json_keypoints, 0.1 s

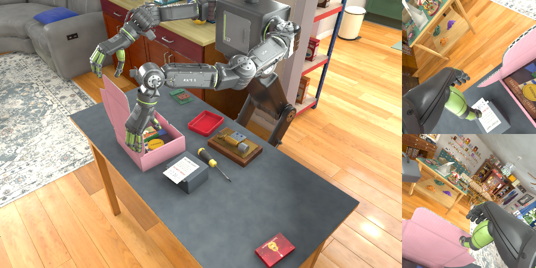R 672 -33 374, 34 0 -94, 94 -1 34, 47, tips 15 15 124, 21 78 125, 4 78 125, -13 78 122, -28 80 109. L 673 200 244, -32 0 -95, -95 2 32, 82, tips 15 2 124, 21 -95 126, 4 -95 125, -12 -95 122, -27 -95 107. Base. Camera 989 917 898, -46 -61 -65, -79 61 -1
{"right": {"points": [630.8, -33.0, 486.6, 640.5, -32.3, 362.3, 703.8, -33.0, 385.5], "thumb": [14.9, 15.5, 124.3], "index": [21.1, 77.5, 125.5], "middle": [4.3, 78.2, 125.3], "ring": [-12.8, 78.2, 121.5], "little": [-27.6, 80.4, 109.2]}, "left": {"points": [710.7, 201.0, 357.5, 624.5, 201.2, 259.7, 721.2, 199.7, 227.5], "thumb": [15.1, 1.7, 124.0], "index": [21.2, -95.3, 125.7], "middle": [4.1, -94.9, 125.3], "ring": [-12.3, -95.3, 121.6], "little": [-27.5, -94.9, 107.0]}, "base": [0.0, 0.0, 0.000]}

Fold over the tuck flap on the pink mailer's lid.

{"right": {"points": [630.5, -34.5, 486.4, 640.2, -33.8, 362.1, 703.5, -34.5, 385.4], "thumb": [15.1, 15.7, 124.8], "index": [21.3, 78.0, 125.5], "middle": [4.3, 78.6, 125.3], "ring": [-12.8, 78.4, 121.5], "little": [-27.5, 80.6, 108.8]}, "left": {"points": [709.2, 199.5, 357.2, 623.0, 199.7, 259.4, 719.7, 198.2, 227.2], "thumb": [14.9, 2.1, 124.0], "index": [21.1, -95.3, 125.4], "middle": [4.1, -95.1, 125.3], "ring": [-12.3, -95.4, 121.6], "little": [-27.9, -96.6, 106.2]}, "base": [0.1, 0.1, 0.000]}
